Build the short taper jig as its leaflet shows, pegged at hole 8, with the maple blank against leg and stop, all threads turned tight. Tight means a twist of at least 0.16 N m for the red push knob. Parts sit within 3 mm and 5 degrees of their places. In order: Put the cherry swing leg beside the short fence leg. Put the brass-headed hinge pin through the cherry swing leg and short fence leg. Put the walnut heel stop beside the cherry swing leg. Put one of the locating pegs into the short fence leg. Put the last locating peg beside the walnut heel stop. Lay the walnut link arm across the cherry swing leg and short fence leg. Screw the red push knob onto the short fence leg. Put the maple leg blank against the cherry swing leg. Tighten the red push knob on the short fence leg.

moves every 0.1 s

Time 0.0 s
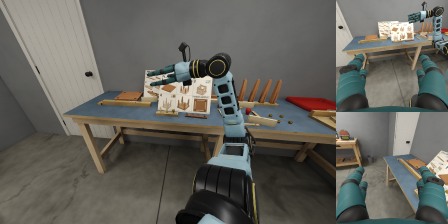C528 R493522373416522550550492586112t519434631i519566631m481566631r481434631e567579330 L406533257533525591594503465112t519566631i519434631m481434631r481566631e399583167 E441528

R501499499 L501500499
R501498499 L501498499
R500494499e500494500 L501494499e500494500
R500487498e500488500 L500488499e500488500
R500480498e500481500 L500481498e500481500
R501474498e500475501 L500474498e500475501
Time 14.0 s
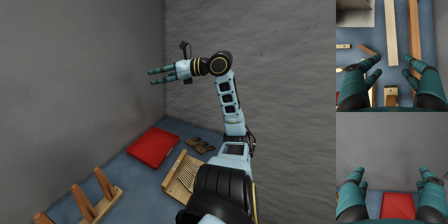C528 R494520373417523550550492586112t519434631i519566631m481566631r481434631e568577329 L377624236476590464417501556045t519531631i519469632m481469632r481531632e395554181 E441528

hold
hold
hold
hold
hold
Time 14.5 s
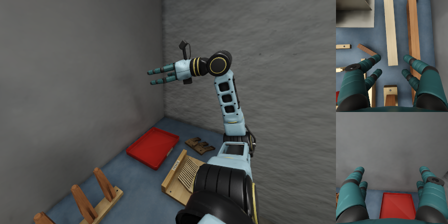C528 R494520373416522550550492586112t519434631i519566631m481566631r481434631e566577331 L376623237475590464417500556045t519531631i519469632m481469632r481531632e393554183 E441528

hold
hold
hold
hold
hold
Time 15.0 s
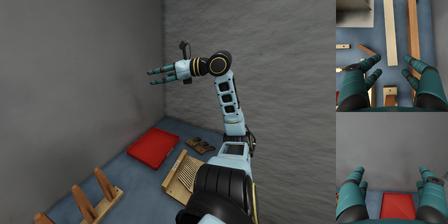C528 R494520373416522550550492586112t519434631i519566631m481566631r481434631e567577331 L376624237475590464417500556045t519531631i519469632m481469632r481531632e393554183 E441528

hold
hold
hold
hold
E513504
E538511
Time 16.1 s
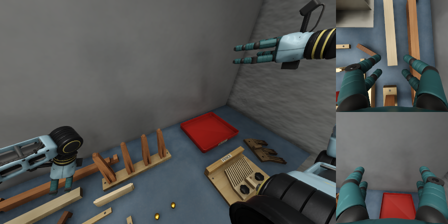C538 R579516350461522589591492542112t519434631i519566631m481566631r481434631e614573273 L404620307459590485465500594045t519531631i519469632m481469632r481531632e387550252 E477538

E622536
E593527
E556517
hold
hold
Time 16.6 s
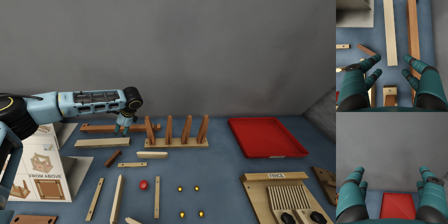C545 R620514310499522597600492503112t519434631i519566631m481566631r481434631e622571226 L442617338456590502504500600045t519531631i519469632m481469632r481531632e405548294 E500545

hold
hold
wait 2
L497506509502500499500e503499502
L494512520503499497500
L491520532506498495500
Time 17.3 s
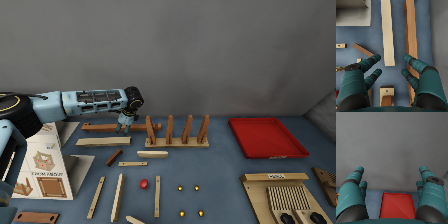C545 R620515309499522597600492503112t519434631i519566631m481566631r481434631e622572225 L442620342458591503504499600045t519531631i519469632m481469632r481531632e406549296 E500545

L489526540508498494500
L488530544510498493500
L488531544510498493500
L490531537509498494500
L492528528508499495500
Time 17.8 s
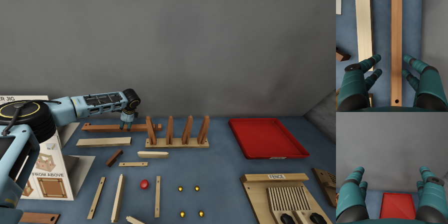C545 R620515309499522597600492503112t519434631i519566631m481566631r481434631e622572224 L438632358465593511500488599045t519531631i519469632m481469632r481531632e410555297 E500545

L495520517
hold
L498504503
hold
hold
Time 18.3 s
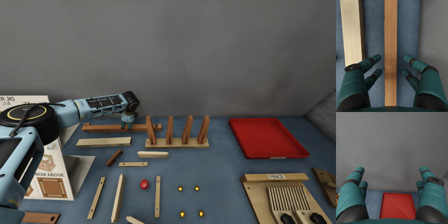C545 R620515309499522597600492503112t519434631i519566631m481566631r481434631e622572224 L438636362467593514500485599045t519531631i519469632m481469632r481531632e411558297 E500545

hold
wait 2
L500511499
L500521499
L500529499
L500529499
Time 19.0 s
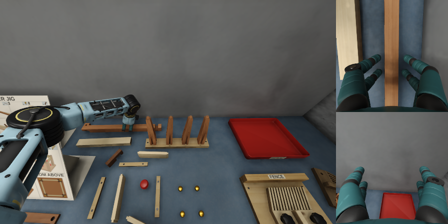C545 R620515309499522597600492503112t519434631i519566631m481566631r481434631e622572224 L438642362467593514500485599045t519531631i519469632m481469632r481531632e412561298 E500545

L499522499
L499512499501500499500
L499505499
Lt500495500i500506500m500505500r500494500
Lm500505500
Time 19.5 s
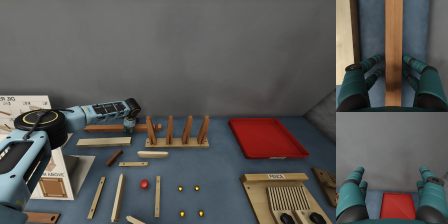C545 R620515309499522597600492503112t519434631i519566631m481566631r481434631e622572225 L438646362468594515500485599041t519529631i519472632m481471631r481528632e413564298 E500545

Lt500495500i500506500m500505500r500494500
Lt500494500i500506500m500505500r500494500
Lt500494500i500506500m500505500r500494500
Lt500500499i500506500m500505500r500494500
Li500501499m500505500r500498499
Lt500501500i500501499m500505500r500499499
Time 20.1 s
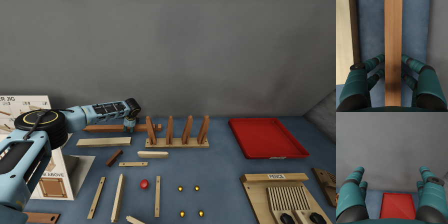C545 R620515310499522597600492503112t519434631i519566631m481566631r481434631e622572225 L438646362468594515500485599031t519525631i519478632m481476631r481522632e413564298 E500545

Li500503499m500501500r500496499
Lt500491498i500516495m500512496r500484495
Lt500483494i500527489m500524491r500472489
Lt500479492i500534484m500532486r500466483
Li500533483m500531486
Lt500481493i500533483
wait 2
L499494499e500494501
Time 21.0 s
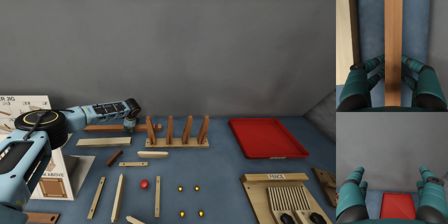C545 R620515309499522597600492503112t519434631i519566631m481566631r481434631e622572225 L438647362468594514499485599026t519522630i519480631m481478630r481520631e413564298 E500545

L499486499
L499469500
L499451499
L500436498
L499427497
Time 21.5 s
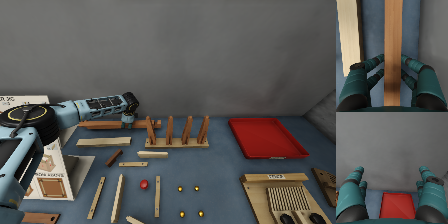C545 R620515309499522597600492503112t519434631i519566631m481566631r481434631e622573224 L438635362468594515500484599026t519522630i519480631m481478630r481520631e410558297 E500545

L499423497e490464495
L497421495
L496421492499500501500
L494421488
L492424482499502501500
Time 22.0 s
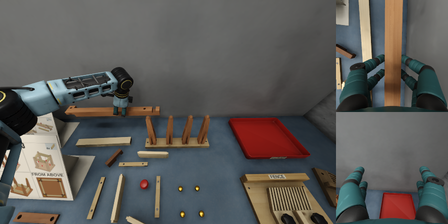C545 R620514309499522597600492503112t519434631i519566631m481566631r481434631e622571224 L437605360468594515500484599026t519522630i519480631m481478630r481520631e405544294 E500545

L488427475499504501500
L483436464499505500500e474475476
L477446453498506501500e466481468
L472460443498506501500e460488460
L469470436498506501500e458495454
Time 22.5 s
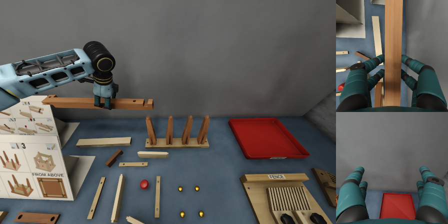C545 R620515309499522597600492503112t519434631i519566631m481566631r481434631e622572224 L430582347469594517506484599026t519522630i519480631m481478630r481520631e393536283 E500545

L468474434498506500500
L468474435498506500500
L471475441498505501500
L476478450498504501500
L484485466
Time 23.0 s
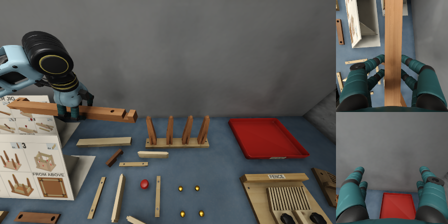C545 R620515309499522597600492503112t519434631i519566631m481566631r481434631e622572225 L419572324471594519514485598026t519522630i519480631m481478630r481520631e379538265 E500545

L491491481
hold
hold
hold
hold
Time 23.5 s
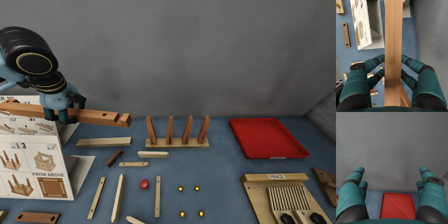C545 R620515310499522597600492503112t519434631i519566631m481566631r481434631e622572224 L416570320471594518515486598026t519522630i519480631m481478630r481520631e377539261 E500545

B499500500
L500499498500500501500 B492500500
B478500501
B463499501
B451499501
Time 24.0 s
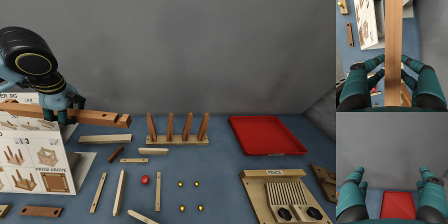C545 R620515309499523597600492503112t519434631i519566631m481566631r481434631e622572221 L416571318470594517515487598026t519522630i519480631m481478630r481520631e377539258 E500545

B444499501
B442499502
B445499502
B453500501
B466500501
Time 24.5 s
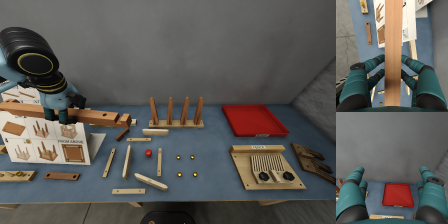C545 R620515310499522598600492503112t519434631i519566631m481566631r481434631e622572226 L416570320470594518515486598026t519522630i519480631m481478630r481520631e377539263 E500545

B481500501
B494501500
B500505500
B501511500
L498499499 B500517500
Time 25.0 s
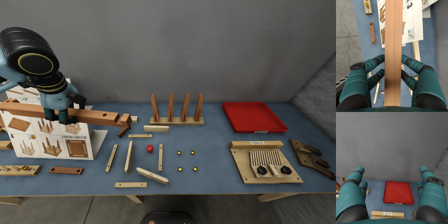C545 R620515310499523597600493503112t519434631i519566631m481566631r481434631e621572224 L416570319470594517515487598026t519522630i519480631m481478630r481520631e376539261 E500545

B500523500
B499529500
B499534500
B499539500
B499544500
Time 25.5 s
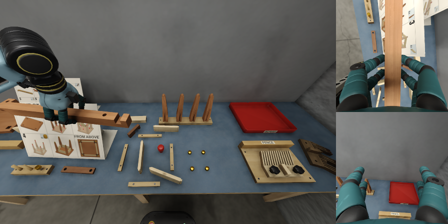C545 R620515310499522597600492503112t519434631i519566631m481566631r481434631e622572225 L416570320470594517515487598026t519522630i519480631m481478630r481520631e376539262 E500545

B499549500
B499554500
B499558500
B498561500
B498564500
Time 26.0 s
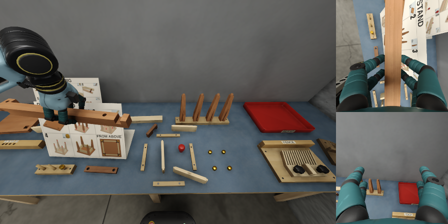C545 R620515310499522597600492503112t519434631i519566631m481566631r481434631e622572224 L416570319470594517515487598026t519522630i519480631m481478630r481520631e377539262 E500545

Lt500482494i500534483r500467483 B498567500
B499569500
B499570500
B498572500
B498573501
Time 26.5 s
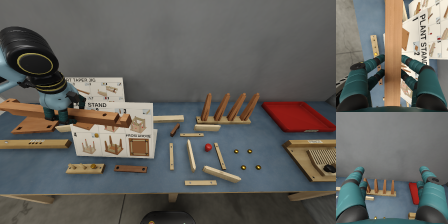C545 R620515310499522597600492503112t519434631i519566631m481566631r481434631e622572224 L417570319470594517515487598026t518522630i519480631m481478630r481520631e377539262 E500545

B498573501
B498573500
B498573500
B499571500
B499569500
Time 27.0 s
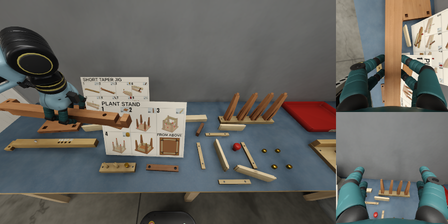C545 R620515310499522597600492503112t519434631i519566631m481566631r481434631e622572225 L417570320470594517515487598026t518522630i519480631m481478630r481520631e377539262 E500545

B498568500
B498565500
B499562500
B499559500
B498555500
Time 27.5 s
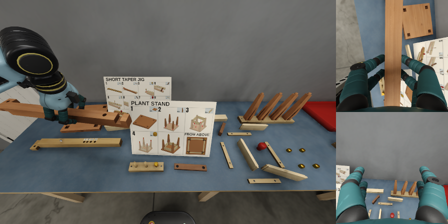C545 R620515310499522597600492503112t519434631i519566631m481566631r481434631e623572225 L417570320470594517515487598026t518522630i519480631m481478630r481520631e377539262 E500545

B499550500
B499546500
B499541500
B499536500
B499531500
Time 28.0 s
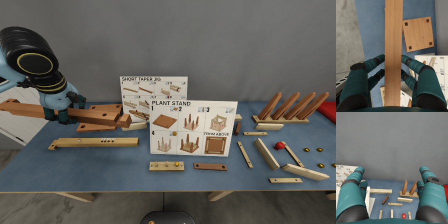C545 R620515310499522597600492503112t519434631i519566631m481566631r481434631e623572224 L417571320470594517515487598026t518522630i519480631m481478630r481520631e378539262 E500545

B499525500
B500519500
B500513500
B500507500
hold
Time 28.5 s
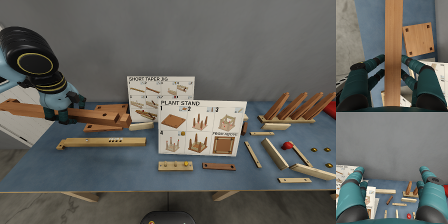C545 R620515310499522597600492503112t519434631i519566631m481566631r481434631e623572224 L417571320470594517515487598026t518522630i519480631m481478630r481520631e378539262 E500545

hold
hold
hold
hold
L499517498
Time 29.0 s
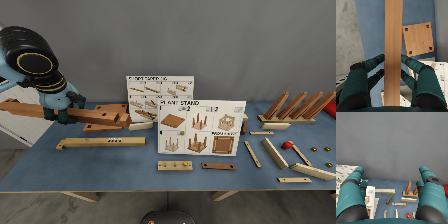C545 R620515310499522597600492503112t519434631i519566631m481566631r481434631e622572224 L417570319470594517515487598026t518522630i519480631m481478630r481520631e377539262 E500545

L499535498
L499554497
L498565497i500534482
L498572497
L498575496
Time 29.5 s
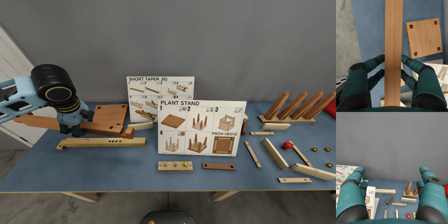C545 R620515310499522597600492503112t519434631i519566631m481566631r481434631e622572224 L416590319470594517515487598026t518522630i519480631m481478630r481520631e375545260 E500545

L499576496
L499576495e500514501
L499577496
L499575496
L498569496
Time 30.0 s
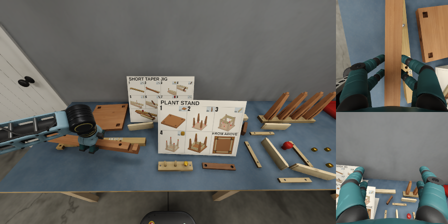C545 R620515310499522597600492503112t519434631i519566631m481566631r481434631e622572225 L415620319470594517515487598026t518522630i519480631m481478630r481520631e375551261 E500545

L499559496
L499540497
L500521497
hold
hold
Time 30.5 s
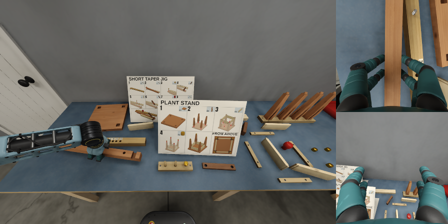C545 R620514309499522597600492503112t519434631i519566631m481566631r481434631e622572224 L415636318470594517515487598026t518522630i519480631m481478630r481520631e377555264 E500545

hold
hold
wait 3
L501499500
hold
hold
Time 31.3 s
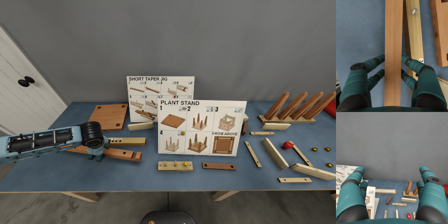C545 R620514310499522597600492503112t519434631i519566631m481566631r481434631e622572225 L415636318470594517515487598026t518522630i519480631m481478630r481520631e377555264 E500545

hold
hold
L497499499500499501500
L495501499500498502500
L495509498
L497517498
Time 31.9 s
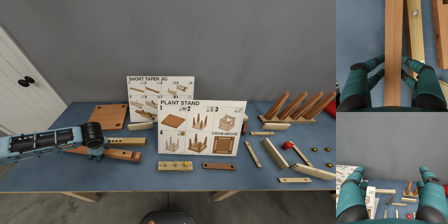C545 R620514310499522597600492503112t519434631i519566631m481566631r481434631e622572225 L414638318469594517514487598026t518522630i519480631m481478630r481520631e377555265 E500545

L499521499
L500521499
L500517499
L500513498
hold
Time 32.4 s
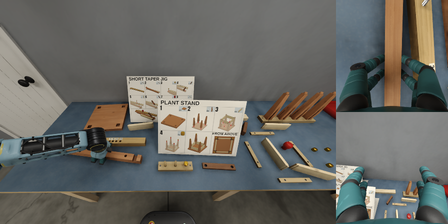C545 R620514310499522597600492503112t519434631i519566631m481566631r481434631e622572224 L414645318469594516513487598026t518522630i519480631m481478630r481520631e378558267 E500545

L500503499
hold
hold
Lt500483494i500534480
hold
L500500499500500500500t500487496i500527487m500523491r500474488
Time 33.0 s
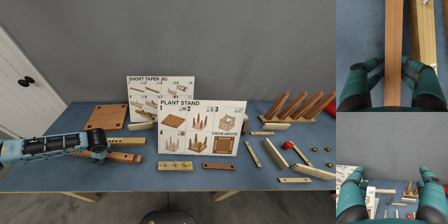C545 R620514310499522597600492503112t519434631i519566631m481566631r481434631e622572225 L414646318469594517513487598026t518522630i519480631m481478630r481520631e378558268 E500545

Lt500495499i500510497m500508498r500491497
Lt500501500i500499500m500499500r500501500
L500499499t500503500i500497500m500497500r500503500
Lt500504500i500496500m500496500r500504500
hold
Lt500501500i500495500r500505500
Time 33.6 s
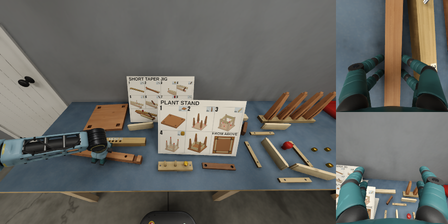C545 R620515310499522597600492503112t519434631i519566631m481566631r481434631e622572225 L414646318469594517514487598035t518527631i519476631m481474631r481525631e378558268 E500545

hold
Lt500501500m500499500
Lr500501500
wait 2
L499492499
L499484499
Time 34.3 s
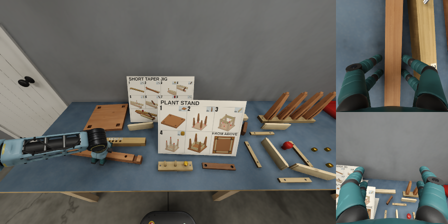C545 R620515310499522597600492503112t519434631i519566631m481566631r481434631e622572225 L414646318469594516514487598040t518528631i519472631m481472631r481528631e378558268 E500545

L499475499
L502469499500498500500t500497501i500504500m500503501r500497500
L513465498500488499500t500495499i500509498m500508498r500491498
L526465497499477499500t500497500i500503500m500503500r500497500e511489522
L541471496499466499500t500493499i500510498m500510498r500490498e521490538
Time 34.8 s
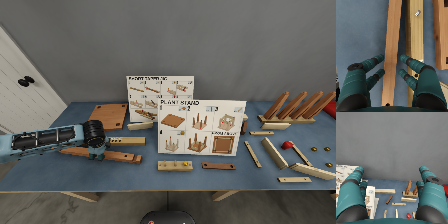C545 R620514310499522597600492503112t519434631i519566631m481566631r481434631e622572225 L417634318468594514504487599030t518524630i519477631m481477630r481523630e378555267 E500545

L551479495498459499500t500500501i500498501m500498501r500502501
L556487494498455498500
L557492493498453498500
L555495493499452497500i500498500r500502500
L553497494499452497500t500501500
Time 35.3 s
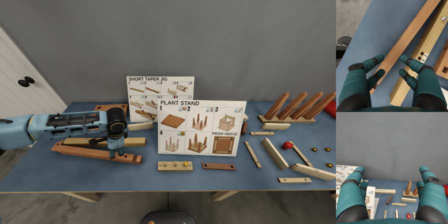C545 R620515310499522597600492503112t519434631i519566631m481566631r481434631e622572224 L437629315468595493448489585032t518524631i519476631m481476631r481524631e390555284 E500545

L551498494499452497500e530507526
L550498494499452497500
L548498494500452497500
L547498494501452497500
L546498494501453497500
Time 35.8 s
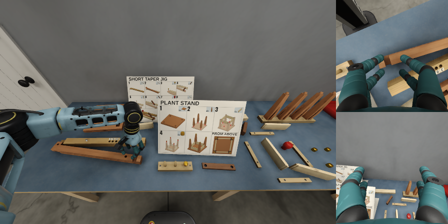C545 R620515309499522597600492503112t519434631i519566631m481566631r481434631e622572224 L457628312482595476407491537032t518525631i519476631m481476631r481524631e400558292 E500545

L545498494501453497500
L545498494502452497500e512504507
L545498493502452497500
L545498493502452497500
L546498493502452498500
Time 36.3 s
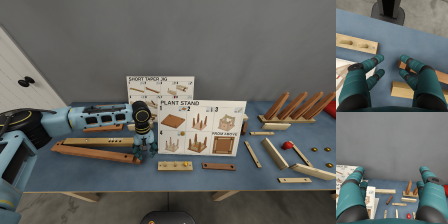C545 R620515309499522597600492503112t519434631i519566631m481566631r481434631e622572224 L475627310501596473404494474032t518525631i519476631m481476631r481524631e406560295 E500545

L546498493502452498500
L547498493502452498500
L548498492503452498500e517501508
L550498492503452498500
L552497492503452499500
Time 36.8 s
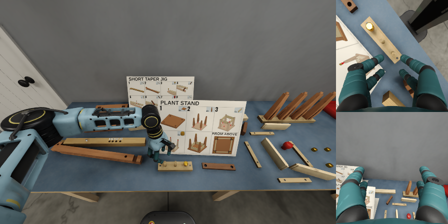C545 R620515309499522597600492503112t519434631i519566631m481566631r481434631e622572224 L494627307517597482439496421032t518525631i519476631m481476631r481524631e412562298 E500545

L554497491503453499500
L557498491503453500500
L559500490503454500500
L555505491502458499500
L547509492502465499500
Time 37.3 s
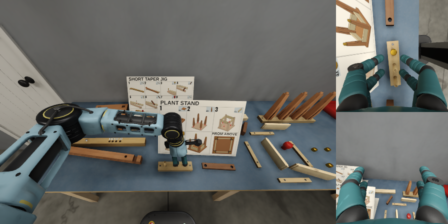C545 R620515309499522597600492503112t519434631i519566631m481566631r481434631e622572224 L516627304522598498496498400032t518525631i519476631m481476631r481524631e428563302 E500545

L532509494502476499500e533503503
Le519502501
hold
hold
hold
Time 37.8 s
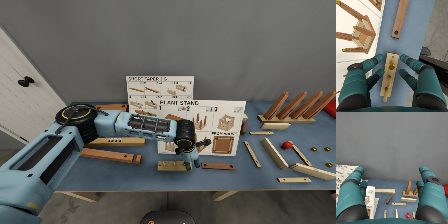C545 R620515309499522597600492503112t519434631i519566631m481566631r481434631e622572224 L524629303522597504517500401032t518525631i519476631m481476631r481524631e436564303 E500545

hold
L500510499
L499519499
L499527499
L499527500
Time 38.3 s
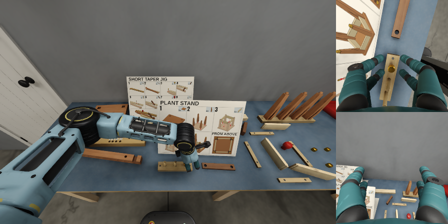C545 R620515309499522597600492503112t519434631i519566631m481566631r481434631e622572224 L524634303522597504517500401032t518525631i519476631m481476631r481524631e436566302 E500545

L499520499
hold
hold
L499501499t500494500i500505500m500505500r500495500
hold
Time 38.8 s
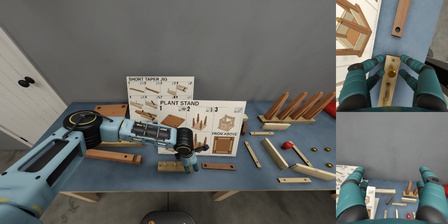C545 R620515309499522597600492503112t519434631i519566631m481566631r481434631e622572224 L524639303522597504517500401030t518523631i519477631m481476631r481523631e437569302 E500545

Lt500494500i500505500m500505500r500495500
Lt500494500i500505500m500505500r500495500
Lt500494500i500505500m500505500r500495500
Lt500494500i500505500m500505500r500495500
Lt500494500i500505500m500502500r500495500
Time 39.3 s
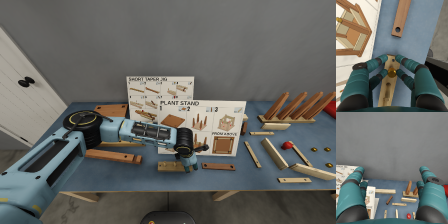C545 R620515309499522597600492503112t519434631i519566631m481566631r481434631e622572224 L524639303522597504517500401012t518513631i519484631m481483631r481517631e437569302 E500545

Lt500494500i500505500m500500499r500501500
Lt500494500i500505500r500501500
Lt500495500i500505500m500501500
Li500505500
Li500505500m500500501
